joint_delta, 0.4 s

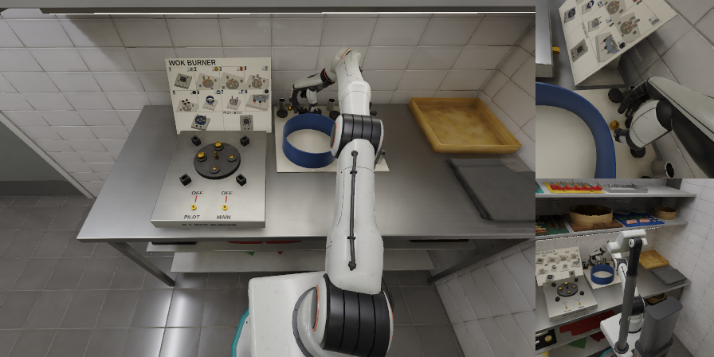R joints 15 66 33 14 73 -86, 875 -91 60, 0 0 -100, 77 64 0, 36, tips 21 38 177, 34 94 178, 9 95 178, -14 57 94, -30 56 85. Torso joints 512. Base. Camera 17 149 711, 60 -6 -80, -10 -100 0

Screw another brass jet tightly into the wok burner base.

R500507509511482495500t500500499i500500500m500500500l500500500 B500500500
